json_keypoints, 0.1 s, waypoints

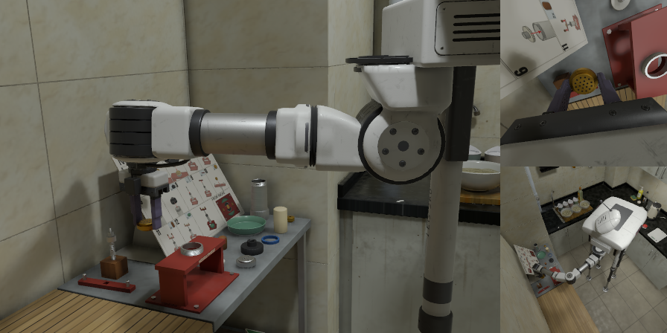R 695 -411 130, 0 -1 -100, -87 50 -1, 48. Base. Camera 408 644 501, 4 -97 -23, -100 -3 -4
{"arm": {"points": [694.0, -409.8, 249.6, 724.1, -427.5, 129.9, 665.1, -393.5, 129.4]}, "base": [0.0, 0.0, 0.000]}

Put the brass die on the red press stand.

{"arm": {"points": [691.9, -407.8, 251.6, 719.4, -424.1, 131.9, 665.6, -393.0, 131.4]}}
